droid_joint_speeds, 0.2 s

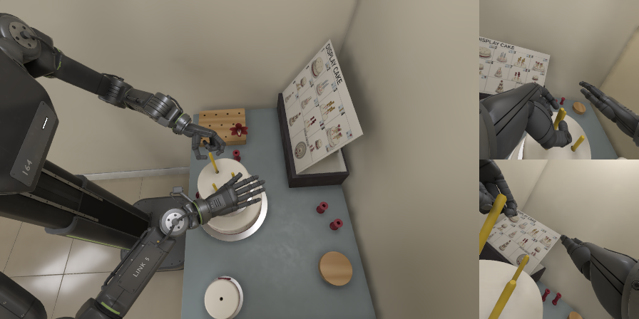R joints 38 44 -67 105 -12 -33 84, 561 -83 320, 44 37 -82, 83 18 53, 24, tips 46 87 63, 23 120 81, 4 128 86, -15 122 82, -34 103 71. L joints 12 22 -33 119 17 -52 80, 497 8 370, 20 -80 -56, -97 -25 2, 14, tips 14 -21 90, 14 -58 91, 5 -37 60, -8 -34 52, -18 -32 47. Torso joints 927. Base. Camera 597 -308 953, -3 46 -89, 100 -7 -7

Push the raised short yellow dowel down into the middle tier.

[0.00, 0.00, 0.00, 0.00, 0.00, 0.00, 0.00, 0.69, 0.000, 0.000, 0.000, 0.000, 0.000, 0.000, 0.000, 0.000, 0.000, 0.000, 0.000, 0.000, 0.000, 0.000, 0.000, 0.14, -0.02, 0.05, 0.19, 0.08, -0.31, 0.04, 0.83, 0.000, 0.000, 0.000, 0.000, 0.000, 0.000, 0.000, 0.000, 0.000, 0.000, 0.000, 0.000, 0.000, 0.000, 0.000, 0.000, 0.000, 0.000, 0.00]
